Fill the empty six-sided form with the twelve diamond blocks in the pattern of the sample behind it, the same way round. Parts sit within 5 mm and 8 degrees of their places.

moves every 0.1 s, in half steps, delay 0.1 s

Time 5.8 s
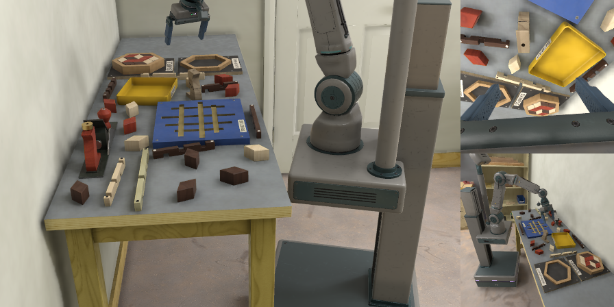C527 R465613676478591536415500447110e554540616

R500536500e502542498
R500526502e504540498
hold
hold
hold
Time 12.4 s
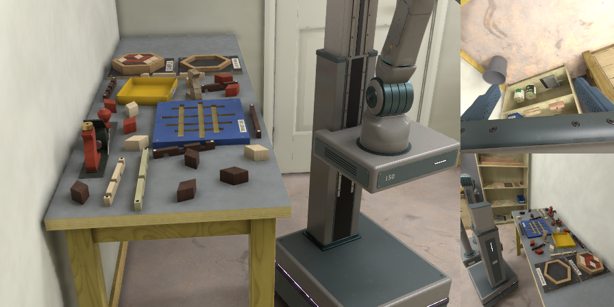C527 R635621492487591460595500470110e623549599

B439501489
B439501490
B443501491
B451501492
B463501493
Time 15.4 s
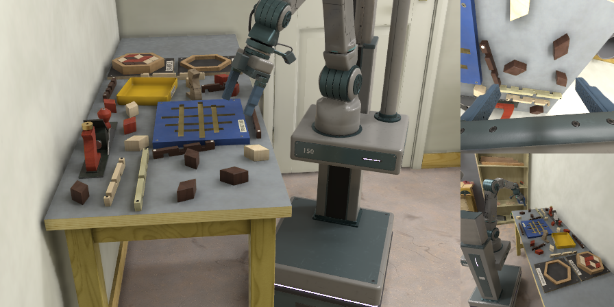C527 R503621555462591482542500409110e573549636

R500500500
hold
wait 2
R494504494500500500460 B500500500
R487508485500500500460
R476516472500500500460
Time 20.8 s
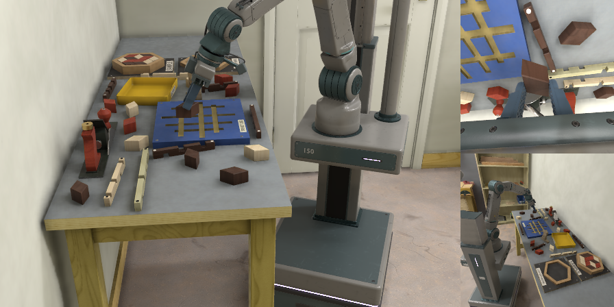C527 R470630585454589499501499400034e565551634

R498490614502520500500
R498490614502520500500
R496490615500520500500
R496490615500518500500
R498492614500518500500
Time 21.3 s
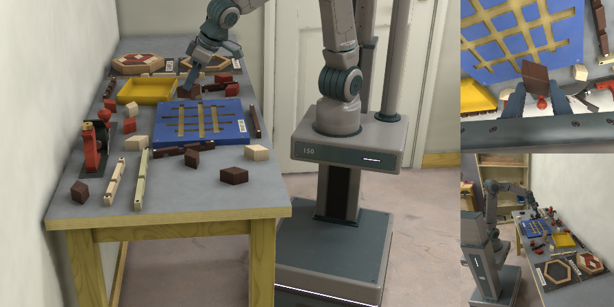C527 R469627615455589507484499401034e572548646

R498492614500518500500
R498490616500520500500
R498490616502520498500
R498490614502520500500
R496492615500518500500
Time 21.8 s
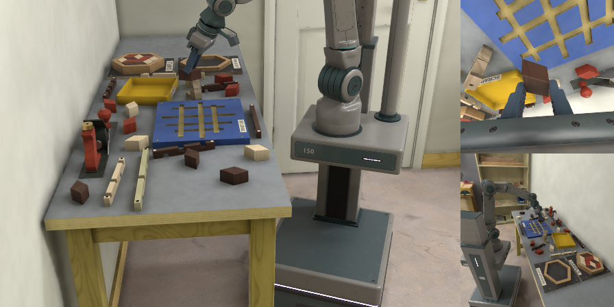C527 R469625645457589514467499406034e576547653

R496494617500518500500
R496496617500520500500
R498500614502520500500
R498500614502518500500
R498502614500518500500
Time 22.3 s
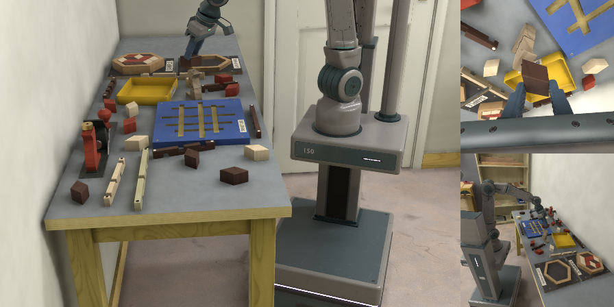C527 R468624676460589521451499413034e575547656

R498506616500518500500
R498512614500520500500
R498514614502520500500
R498518614502518502500e449512512
R500520614500518502500e445516518
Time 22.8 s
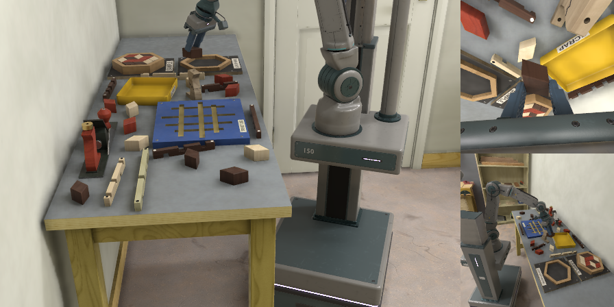C527 R468626705465589527437499422034e565549655

R500522614500520500500e439520522
R498526610500520500500
R498532610500518500500
R500536610500518500500
R501542598500518500500
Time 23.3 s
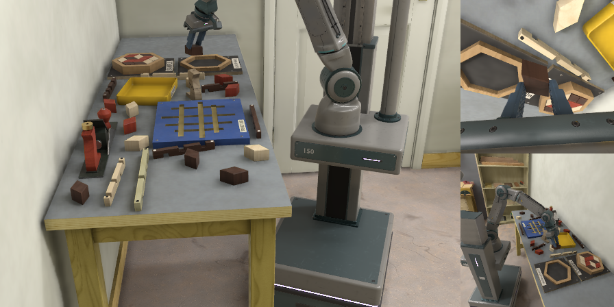C527 R467633735470589533425499434034e549554662

R500548582500516500500
R500546556502512502500
R500538528
R503524508500504500500
hold
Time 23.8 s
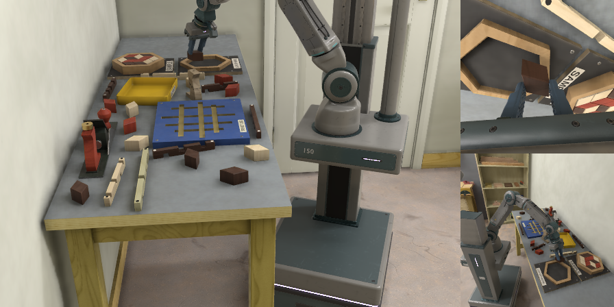C527 R467644753473589537418499443034e537562670

R500502500500500500500
hold
hold
R504504500
R508508501
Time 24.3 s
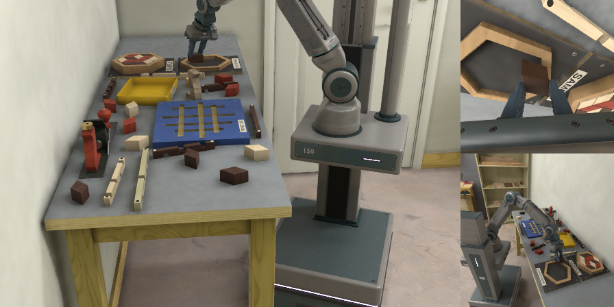C527 R467645754474589537417499444034e536562670

R510512501500502498500
R510512501
R506510500
R504510502
R500518500
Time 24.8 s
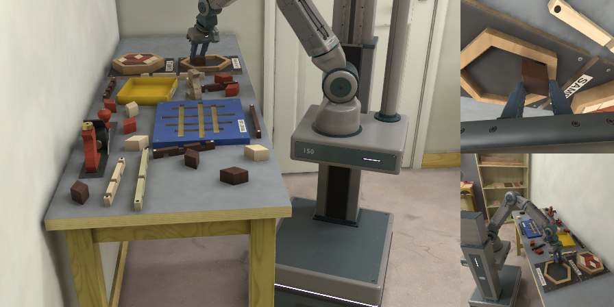C527 R469648754475590537417499445034e536562670

R500524500
R500518500
R500510498
hold
hold
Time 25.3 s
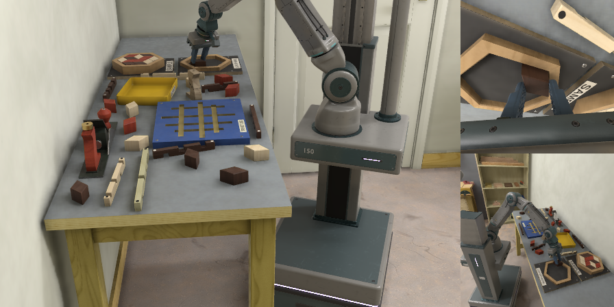C527 R469652754475590537417500445034e535563671

hold
R500500500500500500512
hold
hold
hold
R500494500
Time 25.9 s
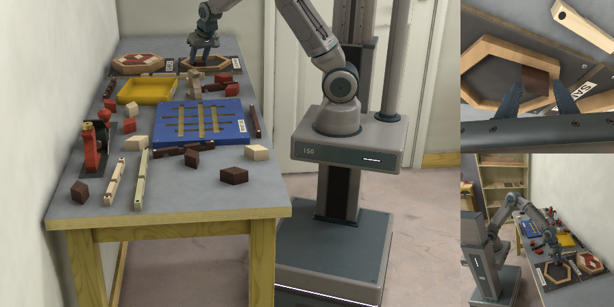C527 R469652754475589537417500444046e535563671

R500484500
R500470494
R499458482
R495454460
R493462430500498498500
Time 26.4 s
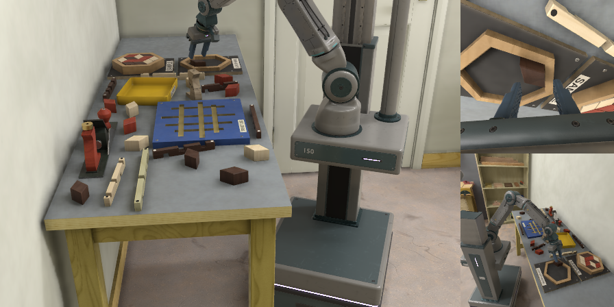C527 R469645752475589537417500445046e537562669

R489476407498498498500
R489488397498498498500
R489496399
R489504397500498498500
R491510404
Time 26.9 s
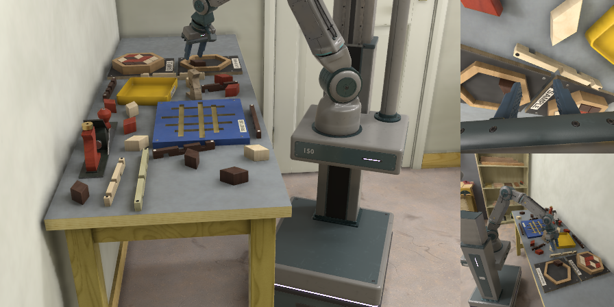C527 R466641727475590536418500443046e544556656

R492518418498498498500
R494522444
R496524470
R499518490
R500510498
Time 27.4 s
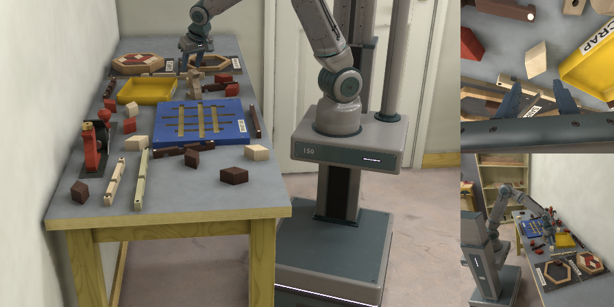C527 R465646712476591535418500442046e547556649

R500502500
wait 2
R500510500
R502520500
R502534500
R500538500
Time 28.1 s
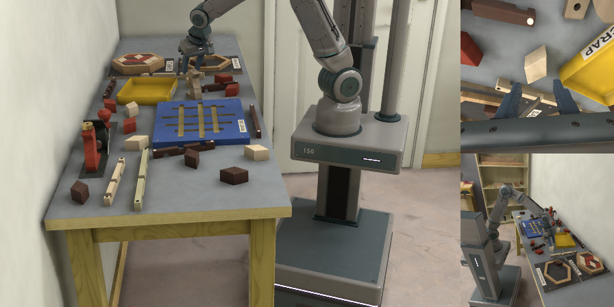C527 R465649712476591535418500442046e545556649

R500534500
R500522500
R502512500
hold
hold
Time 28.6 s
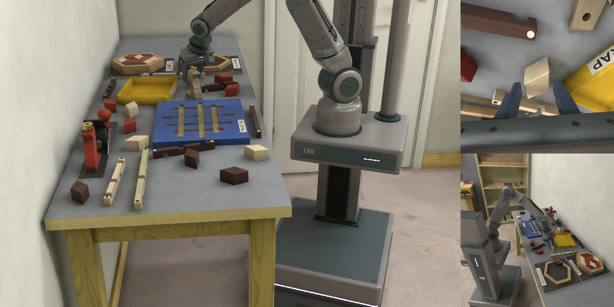C527 R465656712476591535418500442046e542558649

hold
R500500500500500500486
hold
hold
hold
R500494500
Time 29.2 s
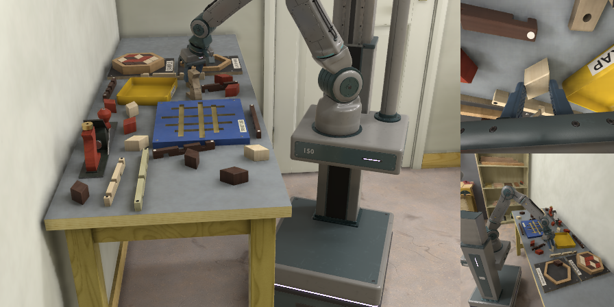C527 R465656712476591535418500442034e542558649

R500484500500500502496
R500466504
R503448508
R510434523
R521430547500502500500
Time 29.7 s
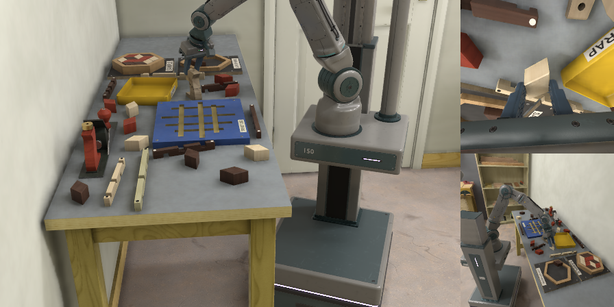C527 R465650712475590535418499442034e545556649

R533438572
R540456587
R543472595
R543486597
R545494599
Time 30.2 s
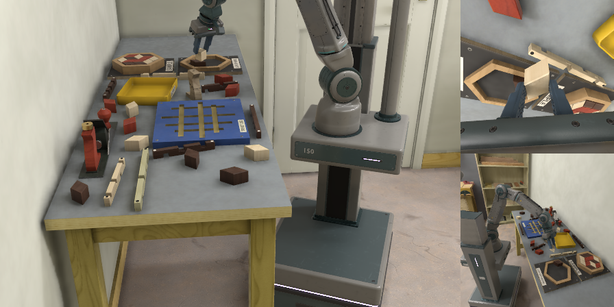C527 R475636733475591535418499443034e551553657

R545500599502502500500
R545502599
R545506597500502500500
R543512591
R536520580
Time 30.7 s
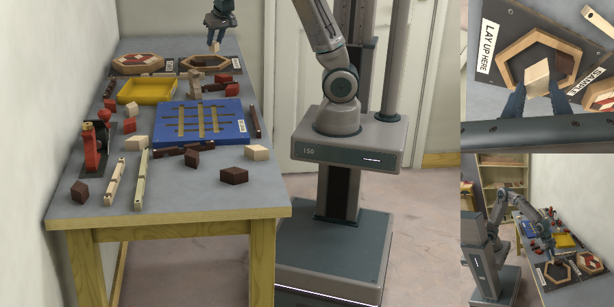C527 R486636759476591535417499444034e548555668

R526524558
R516524531
R505516510
hold
R500502500
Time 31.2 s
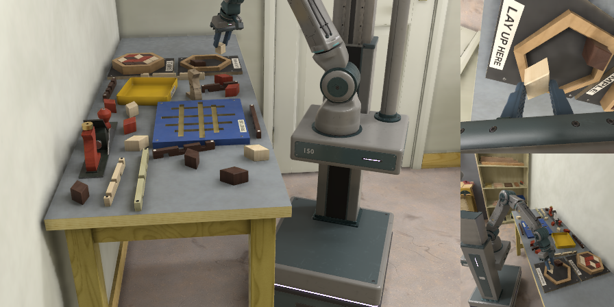C527 R491641769476590535417500444034e545558676

hold
hold
R500504500
R502508498500502498500
R502510498
R502510498
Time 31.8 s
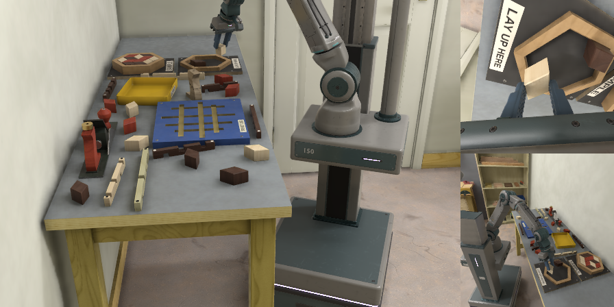C527 R491643769477591535417500445034e545559676

R502514500
R500516500
R500518500
R500518500
R500520500
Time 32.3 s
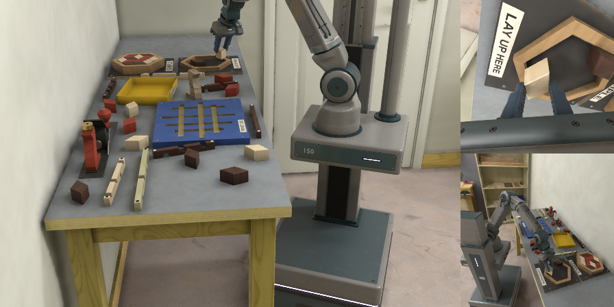C527 R491647769477591535417500445034e544559677

R500520498
R500520498
R500520500
R502516500
R502510500
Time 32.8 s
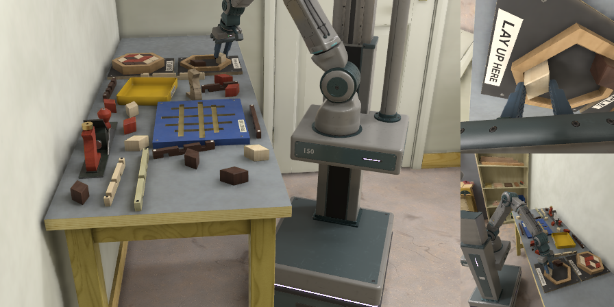C527 R491652769477591535417500445034e542560678

hold
R500502500
hold
hold
R500502500500500500512
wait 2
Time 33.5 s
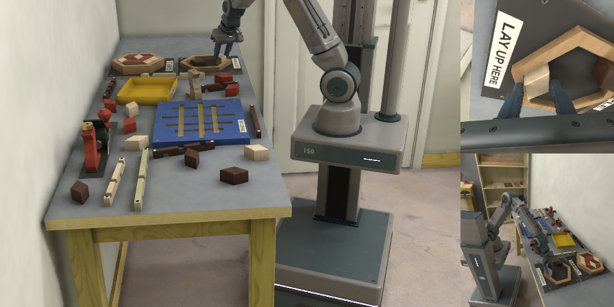C527 R491653769477591535417500445046e542561679

hold
R500492500
R500482500
R493470492500498500500
R482458479500494500500
R465456458500490500500
